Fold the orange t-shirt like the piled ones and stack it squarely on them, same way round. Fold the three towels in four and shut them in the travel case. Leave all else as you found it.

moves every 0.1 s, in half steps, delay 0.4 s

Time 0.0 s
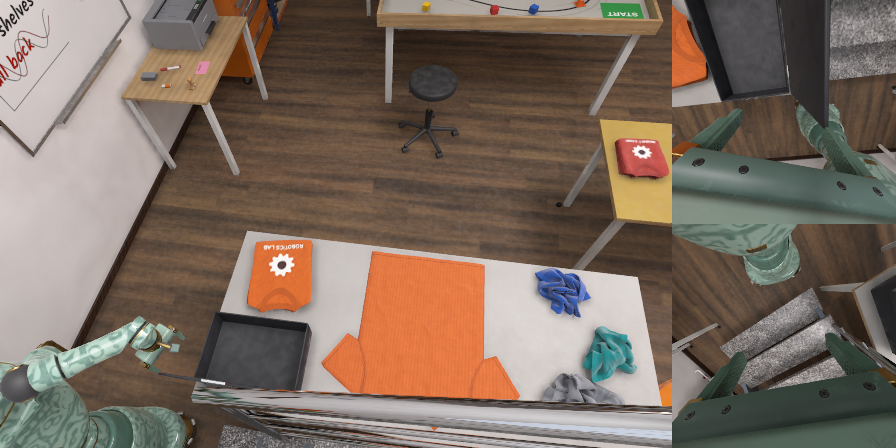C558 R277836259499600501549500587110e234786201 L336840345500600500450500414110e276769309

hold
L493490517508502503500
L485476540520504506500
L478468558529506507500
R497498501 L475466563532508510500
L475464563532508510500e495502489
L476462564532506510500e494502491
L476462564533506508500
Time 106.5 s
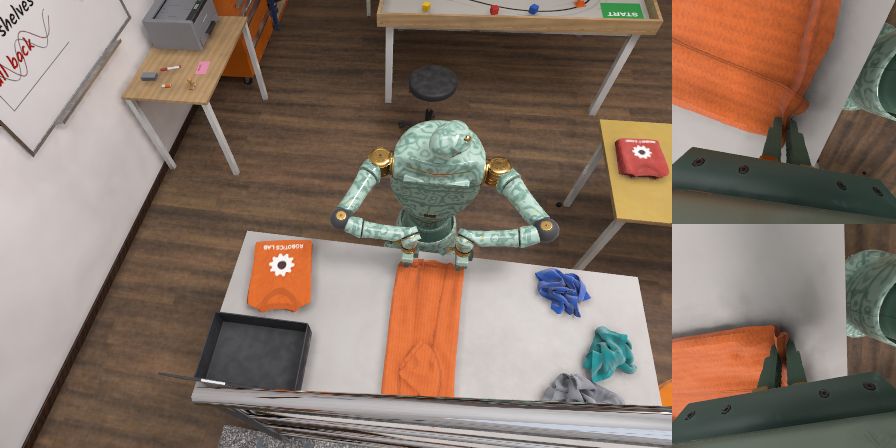C558 R542937467498599490517511598008e473872490 L596935460498599489517511598008e667862461

R501492503497500501500 L499492502497500501500
hold
hold
hold
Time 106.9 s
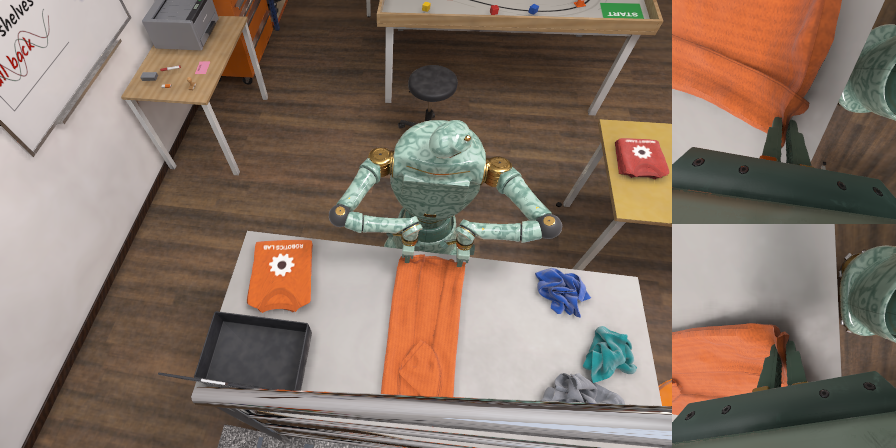C558 R542928468496598480517520597008e473865490 L596927461497598480517520596008e668856462

R499476502497500501500 L499476502497500501500
R498456503493500500500 L499452502492500502500
R498446506490500501500 L499440502489500502500
R497446508491500503500 L499444502492500502500
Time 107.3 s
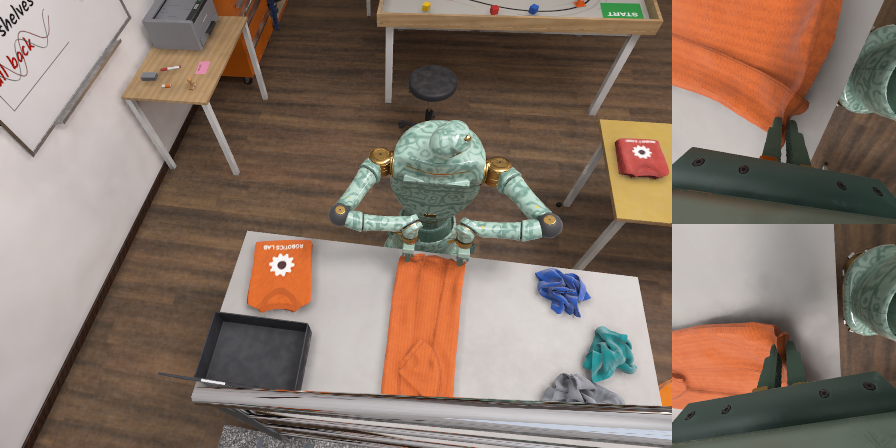C558 R542928469496598479517521596008e473864490 L596926461496598479517521596008e668856462

R498446506491500503500 L497444501492498502500
R499448504492500502500 L497444501490498501500
R498448503492500502500 L497444501490500501500
R498446503492500502500 L497444501492500502500
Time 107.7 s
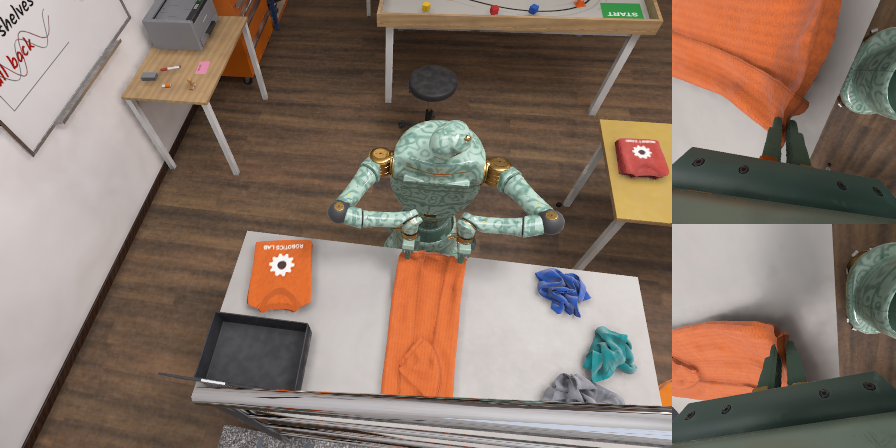C558 R542920469496597475517525595008e472859490 L596918461495597475517526595008e669850463

R499446502492500502500 L500444500491500503500
R500448500490500501500e501466510 L501446498489500502500
R500448500489500502500e502470508 L499448497490500501500
R498448499491500503500e503466509 L499448497492500502500
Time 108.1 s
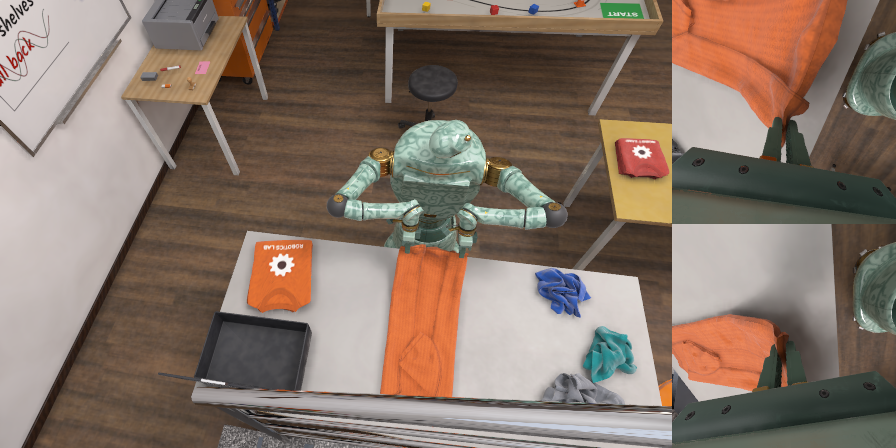C558 R541909470494595469516532593008e472849492 L595907461495595469517532593008e669841465

R499446497492500502500e503460514 L499446497492500502500e507482512
R501448498492500502500e502462516 L499448497490500501500e503470517
R499448497490500501500 L499448497489500502500e500460524
R498448499489500502500 L498446499489500502500e503464524
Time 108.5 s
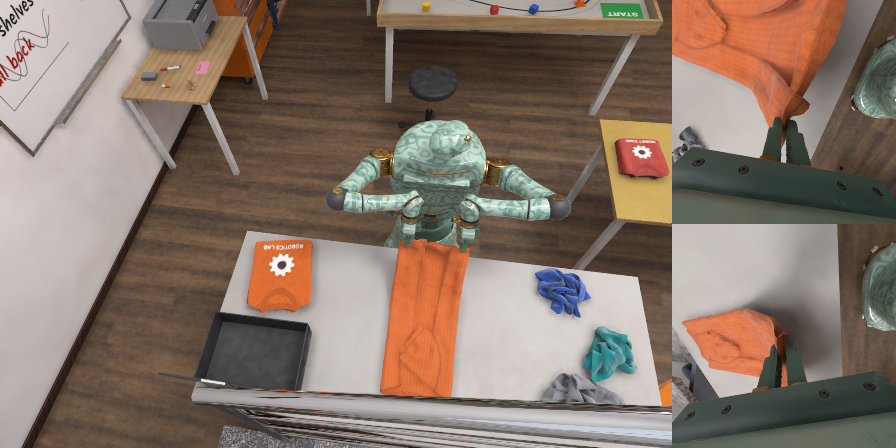C558 R541898470493592462516539591008e472841494 L595895461493592462516538591008e670834469

R498446499491500503500 L498446499490500501500
R499448497492500502500 L501448496492498502500
R501450496492502502500 L501450496492498502500
R499452497 L499452497494500501500
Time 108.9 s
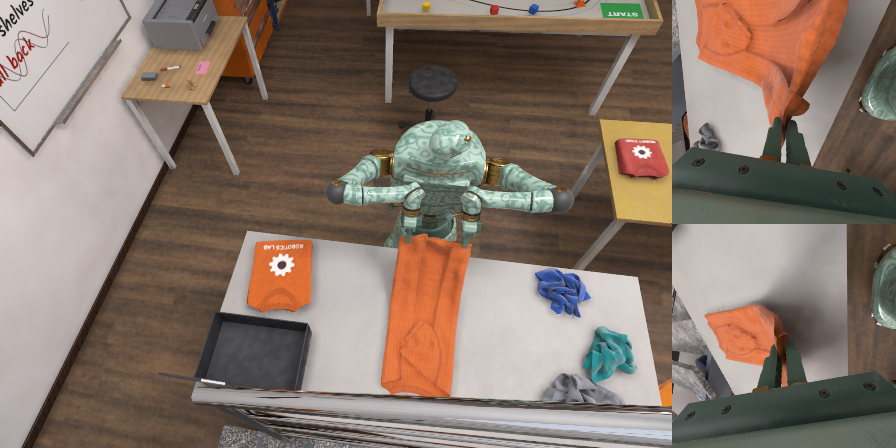C558 R541887469493589456515545588008e473834497 L595884460492590456516545588008e671827473

R499450497494500501500 L499452497494500501500
R499452497494500501500 L499452497494500501500
R499452497494500501500 L499452497494500501500
R499452497494500501500 L501452496494500501500
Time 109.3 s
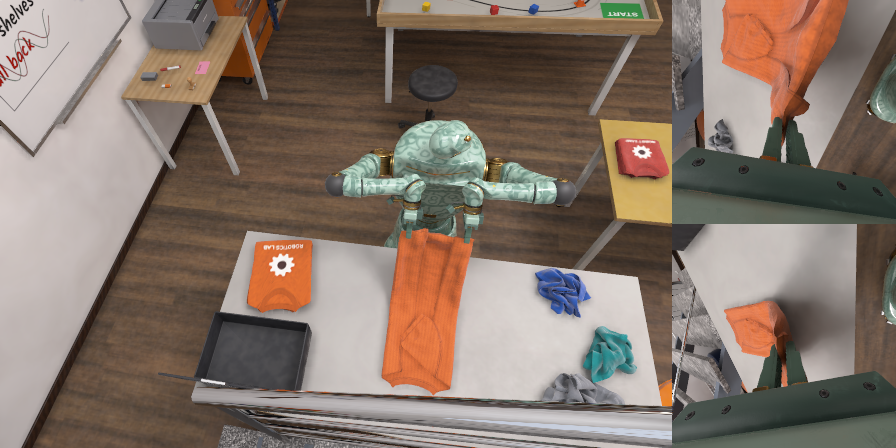C558 R541876468491586450515550585008e473826501 L595874459491587451515550585008e672822477

R499452494494500501500 L501452496494500501500
R498452496494500501500 L498452496494500501500
R499452497494500501500 L498452496494500501500
R499454497e503486509 L499454497494500501500
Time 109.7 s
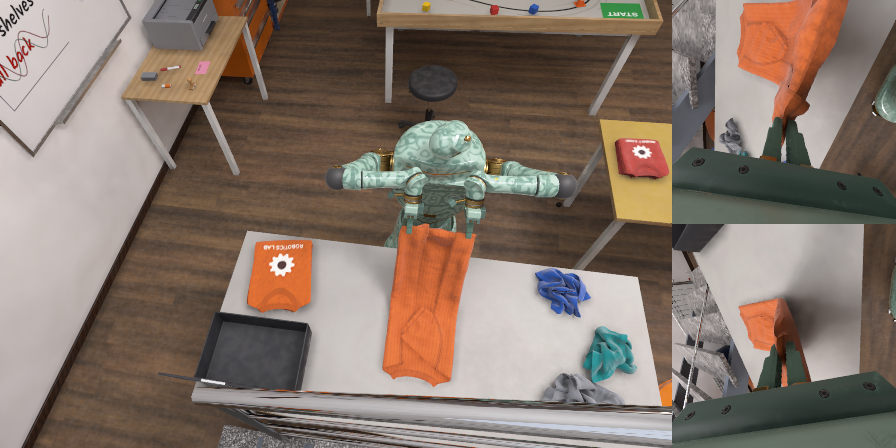C558 R541866467490585447515553583008e474821504 L595864458491585448515553583008e673818480

R501472498497500501500 L501470498
R500490500
hold
hold
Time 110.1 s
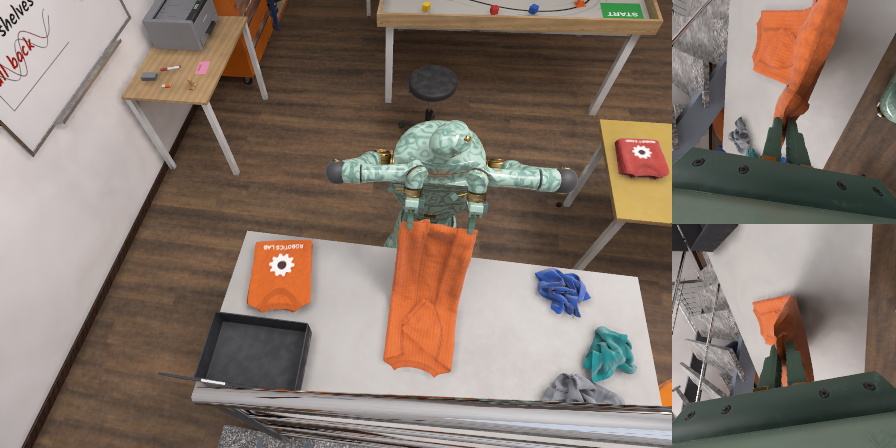C558 R540856466490582444514557581008e474817508 L594854457490583445514556582008e673815483

hold
hold
hold
hold
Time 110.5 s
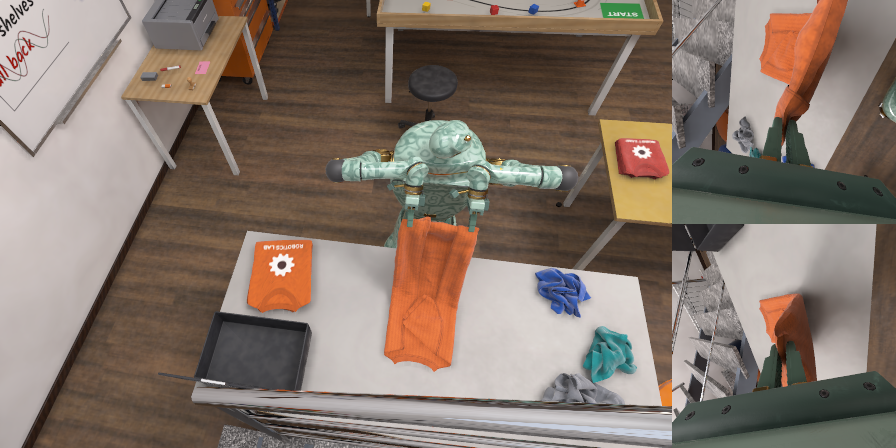C558 R540853466490582443514558581008e475816508 L595850457490582444514557581008e673813484

hold
hold
hold
R500482500 L499482502
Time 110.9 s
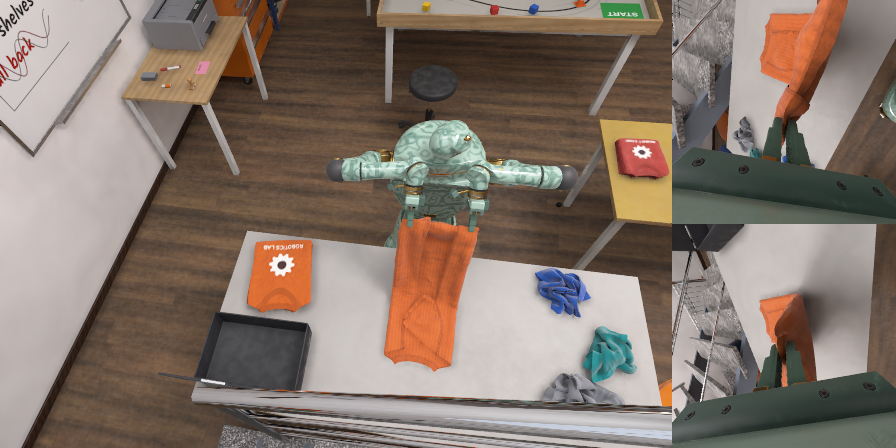C558 R540853466490582443514558581008e475816508 L595850457490582444514557581008e673813484

R500466500 L501466503
R501458503 L499458504
R501458503 L501458503
R501460503 L500460500
R499466502 L500466500
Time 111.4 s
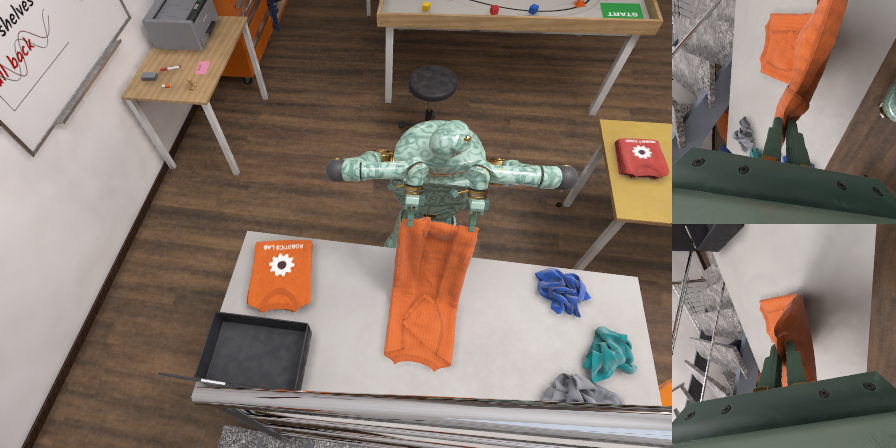C558 R540852466490582443514558581008e475815508 L594849457490582444514557581008e672813485

R500494500506500499500 L500494500506500499500
R501526498511500498500 L500528500511500498500
R501546496516500498500 L499546497514500497500
R498548496517500497500 L499548497514500497500
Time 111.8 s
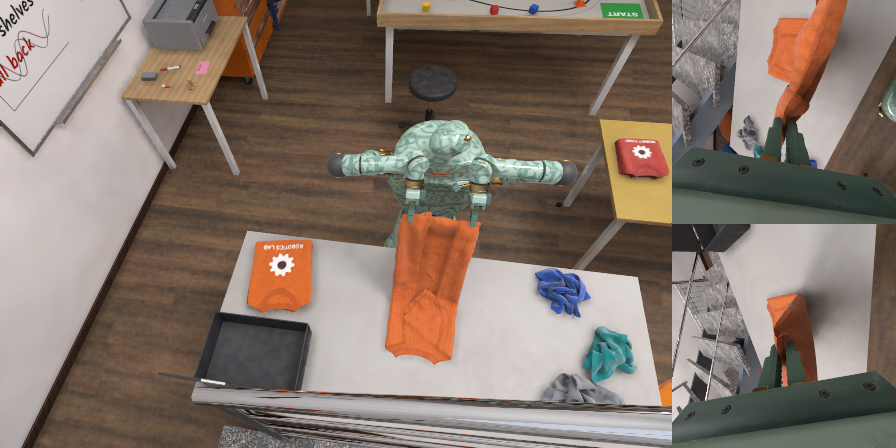C558 R540843466490582443514557581008e476812511 L594840457490582444514557581008e672810487

R498546499515500496500 L500546500517500497500
R499546502514500497500 L500546500517500497500
R499546497516500498500e497528476 L499546497517500497500
R501546496518500498500e499532473 L501546496517500497500
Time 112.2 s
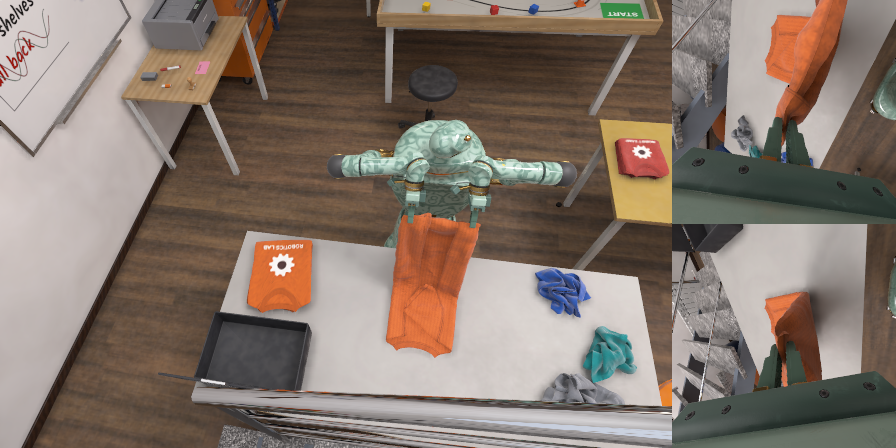C558 R540847465491586449515551585008e476813510 L594844457491586450515551585008e671811486

R499546494518500498500 L499546494517500497500
R499546494517500497500 L498546496517500497500
R498546496517500497500 L499546497518500498500
R498546496517500497500 L501546496518500498500
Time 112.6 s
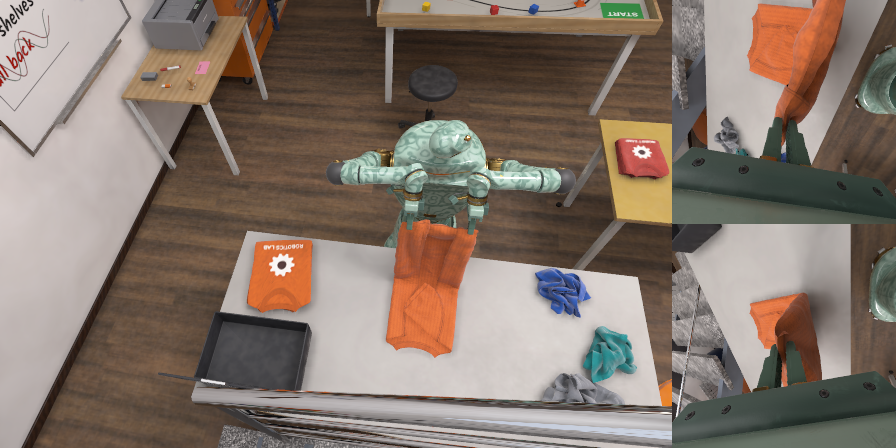C558 R540857465493591459516541590008e475818505 L594854456493591460516540590008e670815481

R499546494518500498500 L499546494518500498500
R501542496517500497500 L498542496517500497500
R501526498511500498500 L498526499
R499508502 L502510501
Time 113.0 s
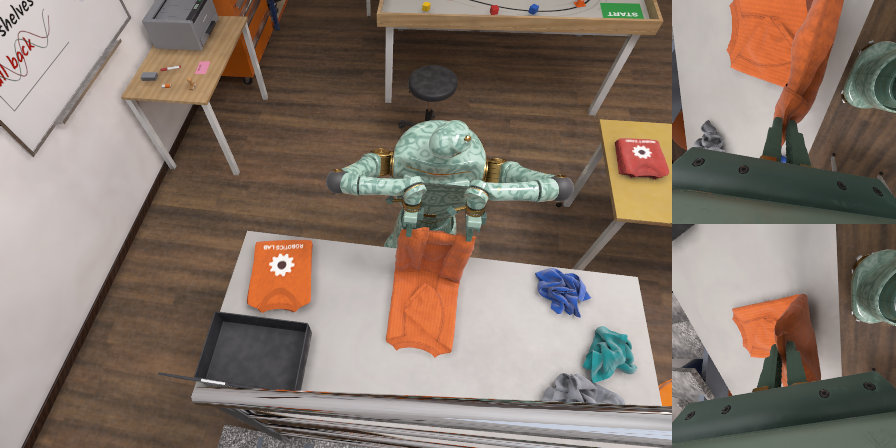C558 R540867464495596472516529594008e474825501 L594864455495596472517528594008e669819477

hold
hold
hold
R500500500
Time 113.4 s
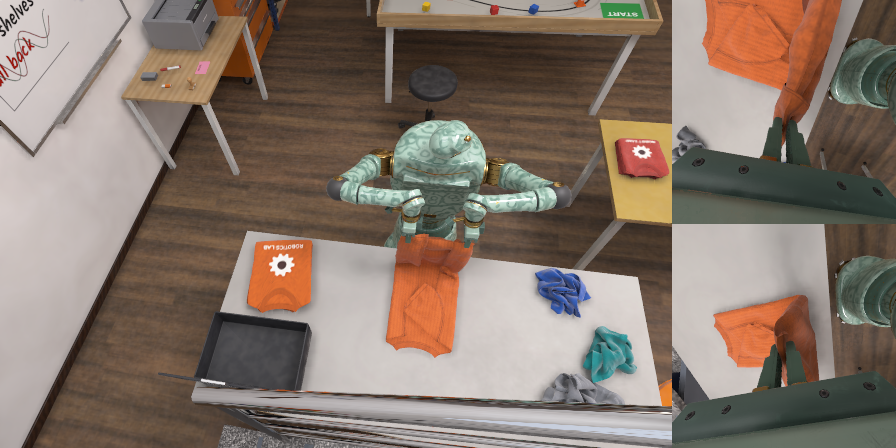C558 R540875462497598483517518597008e474830497 L594872454497598483517518597008e667824473

hold
B502500500
B505500500
B509499500
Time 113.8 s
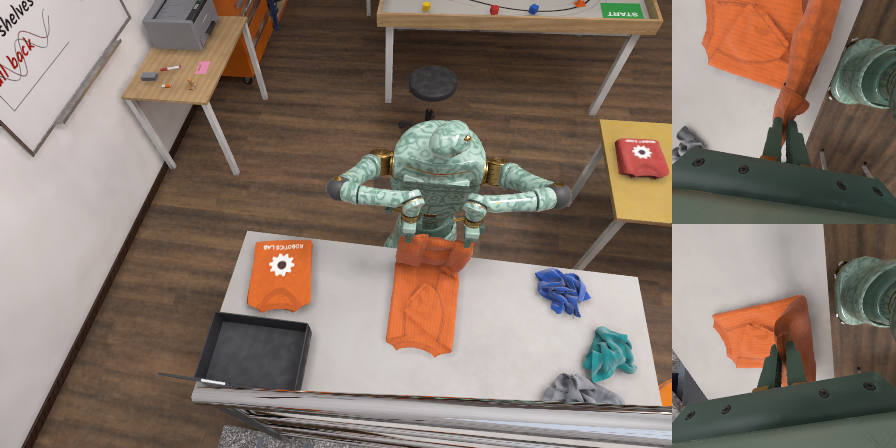C558 R540875463497598483517517597008e474830497 L594873454497598482517518597008e668824473

B512499500
B515499500
B518499500
B520499500
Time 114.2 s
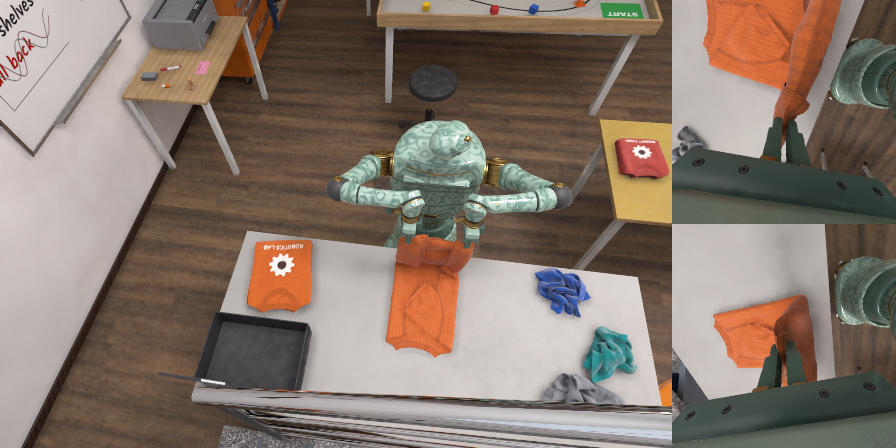C558 R540875462497598483517518597008e474830497 L594872453497598482517518597008e668824472

B522499500
B523498500
B524498500
L499498502 B524499500
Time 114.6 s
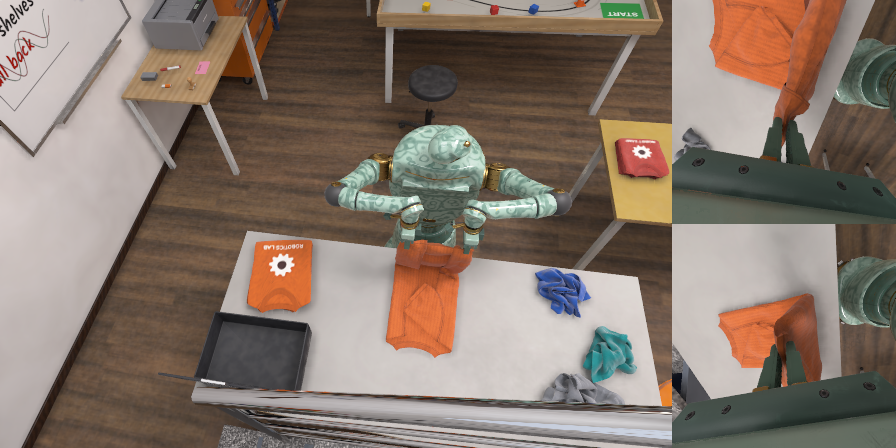C558 R538875455497598483517518597008e473830491 L592872446497598482517518597008e666824466

B524499500
B523498500
B521498500
B519499499
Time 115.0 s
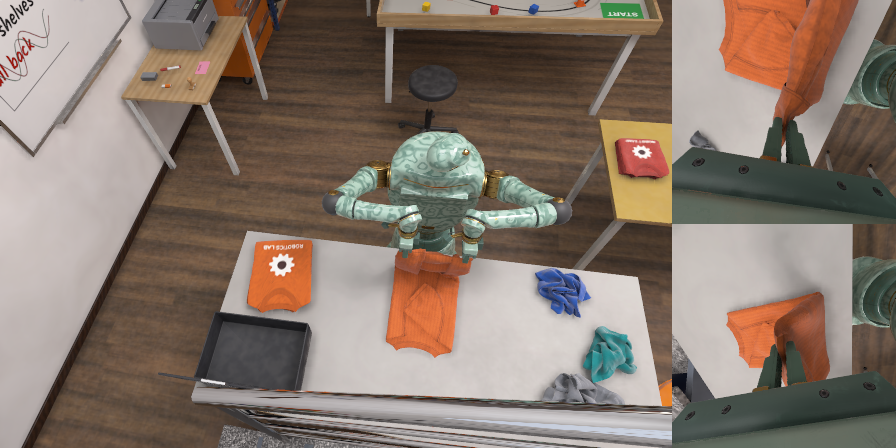C558 R535875445497598483517518597008e470830481 L590872436497598482517518597008e664824457

B516499500
B513499500
B510500500
B507500500
